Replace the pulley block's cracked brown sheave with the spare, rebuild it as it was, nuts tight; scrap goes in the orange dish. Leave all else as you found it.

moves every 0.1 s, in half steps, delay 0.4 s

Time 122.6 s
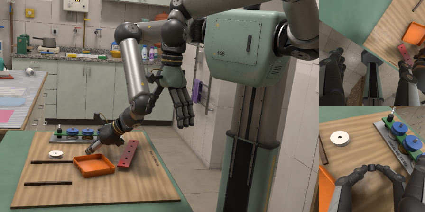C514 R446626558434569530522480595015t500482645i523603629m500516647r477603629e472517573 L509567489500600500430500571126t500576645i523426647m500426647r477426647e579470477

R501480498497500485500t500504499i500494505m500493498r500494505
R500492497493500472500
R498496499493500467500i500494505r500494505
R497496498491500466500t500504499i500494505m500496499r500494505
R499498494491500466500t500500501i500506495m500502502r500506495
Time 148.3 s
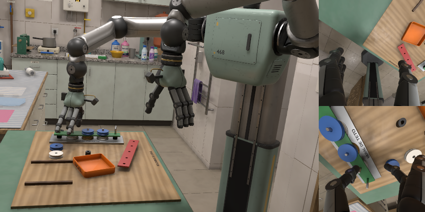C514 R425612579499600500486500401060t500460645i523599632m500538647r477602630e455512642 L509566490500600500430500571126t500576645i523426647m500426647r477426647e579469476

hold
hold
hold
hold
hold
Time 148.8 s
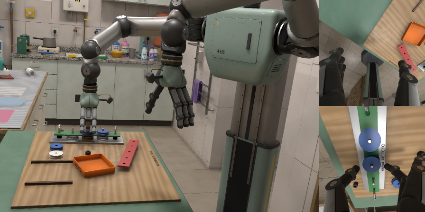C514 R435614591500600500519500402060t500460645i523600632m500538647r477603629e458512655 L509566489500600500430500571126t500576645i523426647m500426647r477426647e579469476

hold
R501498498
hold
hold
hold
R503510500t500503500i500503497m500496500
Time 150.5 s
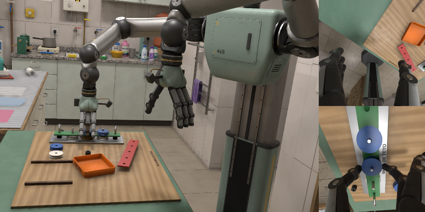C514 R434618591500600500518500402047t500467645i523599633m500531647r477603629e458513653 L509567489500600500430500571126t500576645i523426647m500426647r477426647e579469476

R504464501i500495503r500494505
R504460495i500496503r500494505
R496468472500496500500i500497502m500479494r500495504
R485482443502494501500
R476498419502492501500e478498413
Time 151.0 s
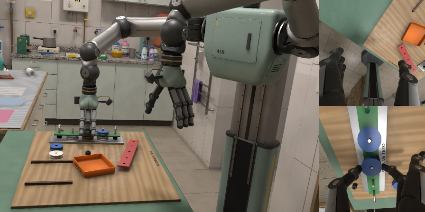C514 R434615591500600500518500402044t500468645i523593637m500529646r477595635e458512654 L509567489500600500430500571126t500576645i523426647m500426647r477426647e579469476

R473512407500490500500
R476532413499488502500i500499501
R482550428500488503500
R490556457500490503500
R496550482499492502500i500499500r500501499
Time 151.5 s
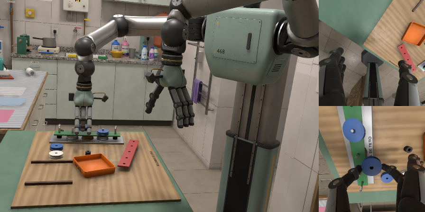C514 R430611577500600500523500403044t500468645i523589640m500529646r477588641e455511644 L509566489500600500430500571126t500576645i523426647m500426647r477426647e579469476

R500534497
R502520501
hold
R504500501
hold
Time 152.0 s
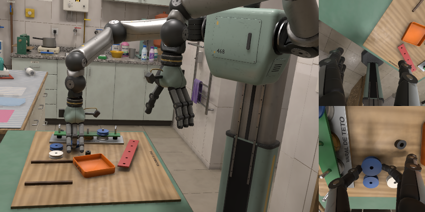C514 R426624564500600500532500405044t500468645i523586642m500529646r477587642e454517625 L509567489500600500430500571126t500576645i523426647m500426647r477426647e578469476

hold
Rt500510498i500505497m500484496r500503498
R504494501t500503499i500502499m500495499r500501499
Rt500499500i500501500m500501500r500501500
R503496500i500499500
Rt500499500r500502499
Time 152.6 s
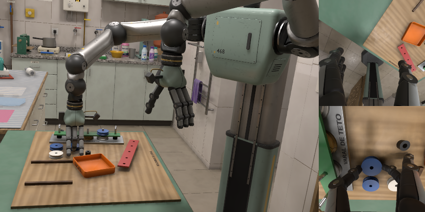C514 R426626564500600500532500405044t500468645i523583644m500529646r477584643e454519624 L509567489500600500430500571126t500576645i523426647m500426647r477426647e578469476

R503494500t500499500i500499501m500501500
R503480500t500497500i500505497m500503500r500505497
R504464501t500493500i500510494m500508500r500509494
R511450509500502500500t500494500i500514491m500506500r500510493
R521440521500504500500t500496500i500513490r500512491
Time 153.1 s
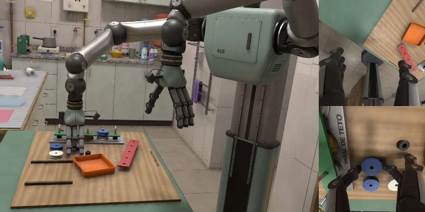C514 R426626564500600500532500405048t500466645i523583644m500531647r477584643e454519624 L509567489500600500430500571126t500576645i523426647m500426647r477426647e578469476

R540448546501506498500i500509492e500474556
R556464568501508498500i500507494r500507494e506478575
R565482580500510500500r500504496
R566492578500510500500i500506495r500504496
R563502576501508498500i500506494r500504496
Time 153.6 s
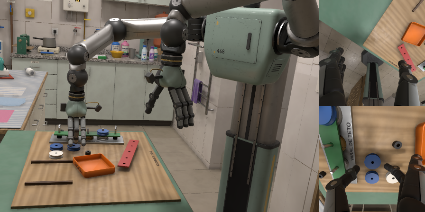C514 R428616566500600500531500405059t500461645i523594636m500538647r477593637e454514630 L509567489500600500430500571126t500576645i523426647m500426647r477426647e578469476

R556506565501508498500i500504496r500507494
R542512547500508500500i500503497
R527514531500506500500i500504496r500504496
R516510515i500504496
R506502505
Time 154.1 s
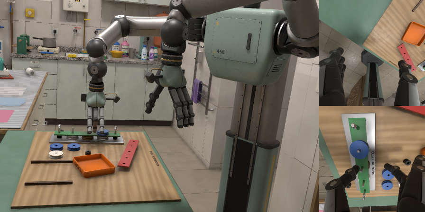C514 R443611586499600500523500403060t500460645i523600632m500538647r477598634e458511653 L509566489500600500430500571126t500576645i523426647m500426647r477426647e579469476

hold
hold
R502510501t500502500i500504497m500498500
R502522501t500505500m500495500
R504520501
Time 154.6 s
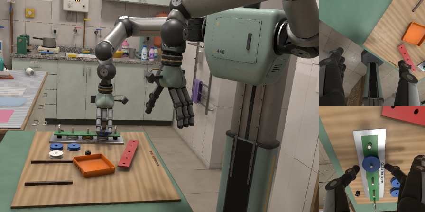C514 R450614594499600500519500402060t500460645i523599632m500538647r477602629e460512660 L509567489500600500430500571126t500576645i523426647m500426647r477426647e578469476

R503510500t500505500m500495500
Rt500505500m500495500
Rt500505500m500495500
Rt500505500m500495500
Rt500503499i500499500m500495499
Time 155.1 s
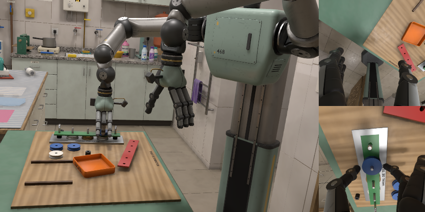C514 R449618594500600500519500402054t500463645i523602630m500535647r477602629e460513660 L509567489500600500430500571126t500576645i523426647m500426647r477426647e578469476

Rt500507498i500496503m500487497r500497503
R503496500t500512497i500494505m500480494r500495504
R503486500t500513497i500494505m500480494r500494505
R503476500t500514497i500494505m500479494r500494505
R504464501i500494505r500494505
R505460496i500493505r500493505
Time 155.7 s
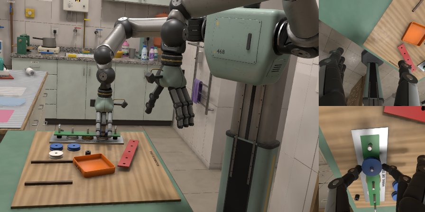C514 R449618594500600500519500402045t500467645i523600631m500530647r477601630e460513659 L509566489500600500430500571126t500576645i523426647m500426647r477426647e579469476

R511470476501494498500i500493504r500493504e488486476
R517486448500488500500i500493504r500493504e479494446
R520500425500484500500i500493504r500493504
R523516414500480500500i500493504r500493504
R522536421500478500500i500493504r500493504
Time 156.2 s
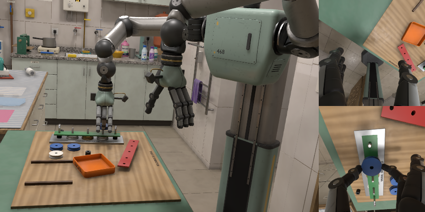C514 R450611593500600500519500402044t500468645i523591638m500530646r477592637e461511661 L509566489500600500430500571126t500576645i523426647m500426647r477426647e579469476

R519552439500478500500r500493503
R512554464500482500500
R507548488499486502500
R504534498499492502500
R503518500
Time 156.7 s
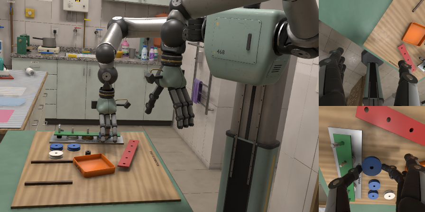C514 R455616573500600500536500407044t500468645i523581644m500530646r477582643e455513643 L509567489500600500430500571126t500576645i523426647m500426647r477426647e579469476

hold
hold
R503498500
hold
Rt500510498i500499500m500485497
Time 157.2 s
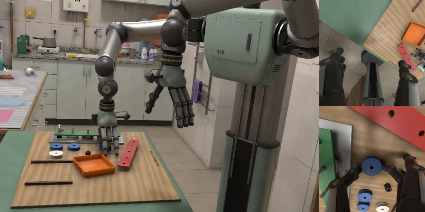C514 R456626570500600500544500410044t500468645i523579645m500530646r477578644e454519635 L509566489500600500430500571126t500576645i523426647m500426647r477426647e579469476

Rt500503499m500495499
R503496500t500499500i500501500m500501500
Ri500501500
Rt500499500
R503496500t500499500m500501500
R503492500t500497500i500503499m500503500r500503499
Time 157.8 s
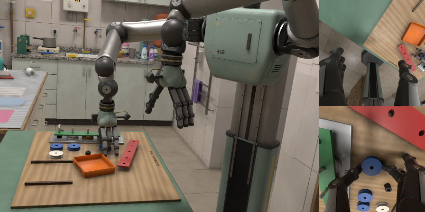C514 R456626570500600500544500410045t500467645i523578645m500530646r477578644e455519636 L509566489500600500430500571126t500576645i523426647m500426647r477426647e579469476

R503476500t500493500i500509495m500507500r500510495
R503460500t500494500i500512493m500506500r500513493
R504452501t500496500i500510493r500514492
R504456501i500510493r500512492
R503470500i500510493r500510493
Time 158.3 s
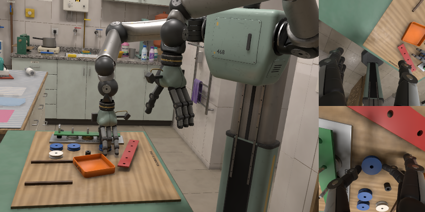C514 R456625570500600500544500410050t500465645i523582644m500533646r477579644e454519636 L509567489500600500430500571126t500576645i523426647m500426647r477426647e579469476

Ri500510492r500509493
hold
Ri500504497
hold
Rr500501499
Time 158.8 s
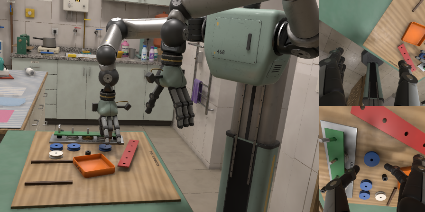C514 R456615570500600500544500410060t500461645i523598633m500538646r477597633e454515638 L509566489500600500430500571126t500576645i523426647m500426647r477426647e579469476

Rt500498501i500500499m500502501r500499501
Rt500489503i500493506m500510503r500493506
Rt500477503i500483512m500519502r500482512
Rt500469500i500476515m500529500r500476515
Rt500476499i500478512m500527498r500478512
Rt500483498i500486507
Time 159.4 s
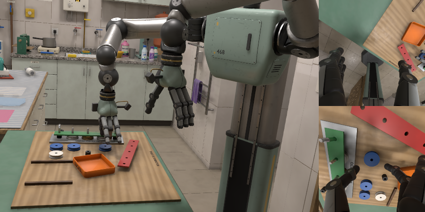C514 R456615570500600500544500410060t500460645i523602630m500538646r477602629e454515638 L509567489500600500430500571126t500576645i523426647m500426647r477426647e579469476

Rt500490498
hold
hold
R504494501t500502499i500496500m500497500r500496500
R503490502t500507499i500493500m500493500r500493500
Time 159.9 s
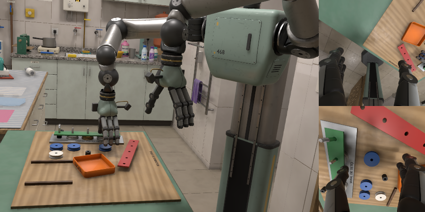C514 R456615570500600500544500410124t500430647i523577645m500571647r477577646e454515638 L509567489500600500430500571126t500576645i523426647m500426647r477426647e579469476

R494486511500502500500t500510500i500490500m500491500r500490500e500486507
R485486523500506500500t500510499i500489499m500490499r500490499
R476488537500512500500t500509500i500489500m500490500r500489500
R470492545500514500500t500508500i500489500m500490500r500489500
R464496550500514500500t500506500i500489500m500489500r500489500
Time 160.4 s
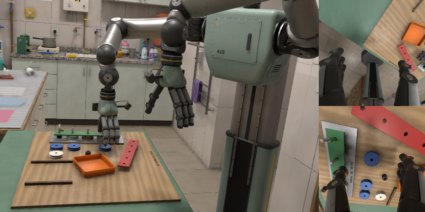C514 R456615570500600500544500410125t500428646i523571647m500570647r477570647e454514638 L509567489500600500430500571126t500576645i523426647m500426647r477426647e579469476

R465498552500512500500t500506499i500489500m500489500r500488500
R468502548500514500500t500506499i500489500m500489500r500488500
R471506541500514500500t500507499i500489500m500489500r500488500
R476510535500514500500t500508500i500488500m500489500r500489500
R482512527500512503500t500509500i500495500m500496500r500495500
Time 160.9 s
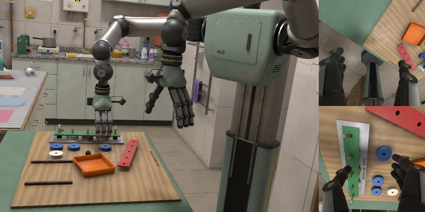C514 R448613580500600500535500406097t500440646i523554647m500555647r477554647e456512648 L509566489500600500430500571126t500576645i523426647m500426647r477426647e579469476

R489516517500510503500t500510500i500495500m500495500r500495500
R496516509500508500500t500511500m500496500
R499508504500506500500t500510500r500498500
Rt500502500i500497500r500497500
Rt500501500i500499500r500499500
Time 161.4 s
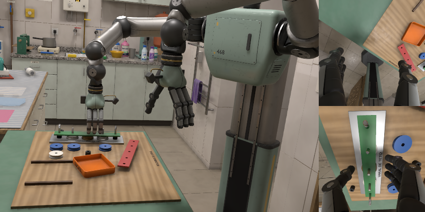C514 R440615590500600500523500403073t500449645i523539647m500540647r477538647e458512655 L509567489500600500430500571126t500576645i523426647m500426647r477426647e579469476

Rt500502500
R506498499t500504500i500498500m500498500r500499500
R512496501t500501500i500501500m500500499r500501500
R517496501t500501500i500499500m500499500r500499500
Rt500502500i500501500m500501500r500501500
R507496500
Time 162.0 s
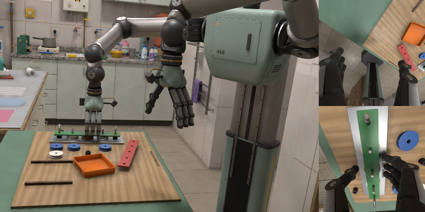C514 R439617592500600500519500402060t500459645i523536647m500536647r477535647e459513656 L509567489500600500430500571126t500576645i523426647m500426647r477426647e579469476

hold
Rt500501500
R500500500t500502500i500498500m500498500r500498500
R496512499t500505500i500495500m500495500r500495500
R493522500t500505500
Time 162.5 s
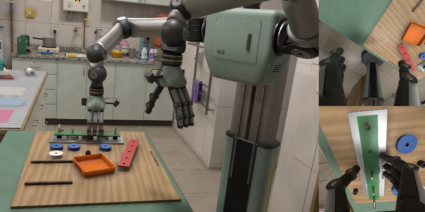C514 R441617592500600500519500402056t500462645i523536647m500536647r477535647e459513657 L509566489500600500430500571126t500576645i523426647m500426647r477426647e579469476

R494520501t500505500i500495500m500495500r500495500
R498510499t500505500i500495500m500495500r500495500
Rt500506500i500495500m500494500r500495500
Rt500506500i500494500m500494500r500495500
Rt500506500i500494500m500494500r500495500
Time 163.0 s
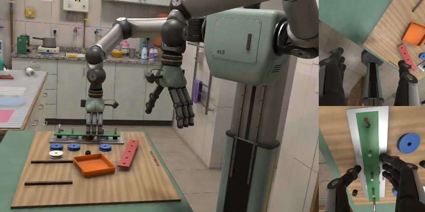C514 R440620592500600500519500402050t500465645i523533647m500533647r477532647e459514655 L509566489500600500430500571126t500576645i523426647m500426647r477426647e579469476

Rt500503500i500494500m500494500r500500499
Rt500504498i500498499m500498499r500498499
Rt500508497i500497498m500497498r500497499
R502492501t500513496i500496498m500495498r500494499
R502484501i500494498
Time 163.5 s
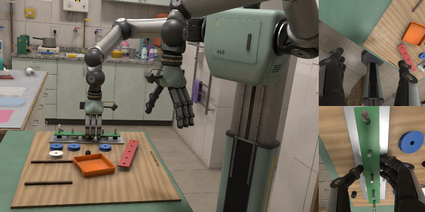C514 R440621591500600500519500402037t500471646i523526647m500526647r477527647e458515655 L509567489500600500430500571126t500576645i523426647m500426647r477426647e579469476

R502478501t500511497
R503472500m500493498
R504470498e498486499
R503470500
R503470500
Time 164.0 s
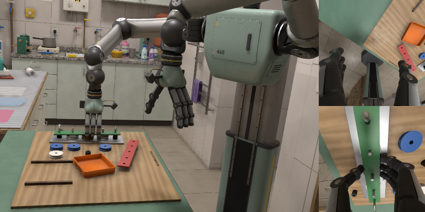C514 R439620592500600500519500402035t500473645i523526646m500526647r477526646e459514655 L509567489500600500430500571126t500576645i523426647m500426647r477426647e579469476

R503472500
R503472500
R503474500
R504482501
hold
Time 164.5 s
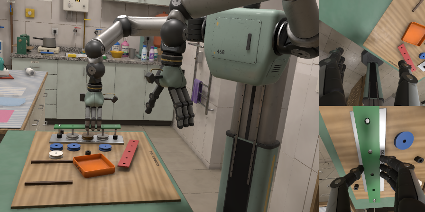C514 R439612592500600500519500402035t500473645i523526646m500526646r477526646e459511657 L509567489500600500430500571126t500576645i523426647m500426647r477426647e579469476

hold
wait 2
R503494480
R503494457
R503502430
R504514410
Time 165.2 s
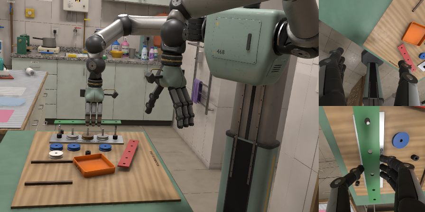C514 R439608592500600500519500402035t500473645i523526646m500526646r477526646e459510658 L509567489500600500430500571126t500576645i523426647m500426647r477426647e579469476

R502536411
R503554427e489524416
R503560457499498502500e495524438
R503554482499498502500
R504536498
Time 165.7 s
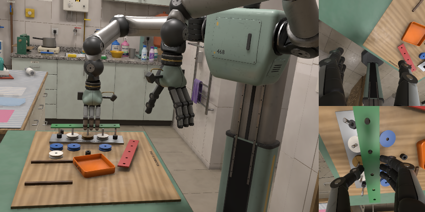C514 R440610578500600500519500402035t500473645i523526646m500526646r477526646e455511645 L509566489500600500430500571126t500576645i523426647m500426647r477426647e579469476

R504518501
R502506501
R503500500
hold
hold
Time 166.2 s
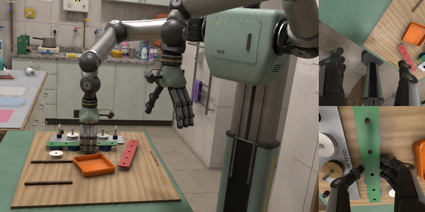C514 R440624567500600500520500402035t500473645i523526646m500526646r477526646e454517631 L509567489500600500430500571126t500576645i523426647m500426647r477426647e579469476

Rt500508498i500496499m500495499r500497499
R502496501t500503500i500499500m500498500r500499500
Rt500499500i500501500m500501500r500501500
hold
Rt500499500i500501500m500501500r500501500
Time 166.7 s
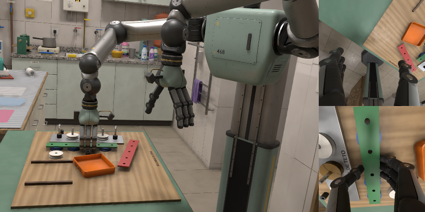C514 R440625567500600500520500402035t500472645i523526646m500526646r477526646e454518631 L509567489500600500430500571126t500576645i523426647m500426647r477426647e579469476

R503494500i500501500m500501500r500501500
R504480501t500497500i500503500m500503500r500503500
R503464502t500493500i500507500m500507500r500507500
R501444516t500490500i500510500m500510500r500510500
R498432536
R490446573
R483472598
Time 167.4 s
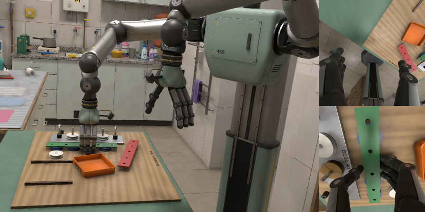C514 R440623567500600500520500402040t500470645i523528646m500528647r477528646e454517632 L509567489500600500430500571126t500576645i523426647m500426647r477426647e579469476

R484494593
R488510571
R494524538
R499532512
R503534500
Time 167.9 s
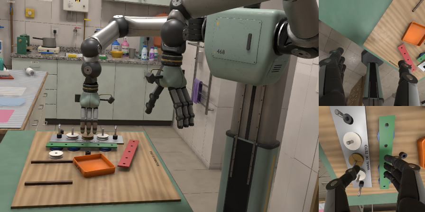C514 R437610581500600500520500402058t500461645i523537646m500537647r477537646e456511648 L509567489500600500430500571126t500576645i523426647m500426647r477426647e579469476

R504526498e495506484
R504514501
R502502501500502500500
hold
hold
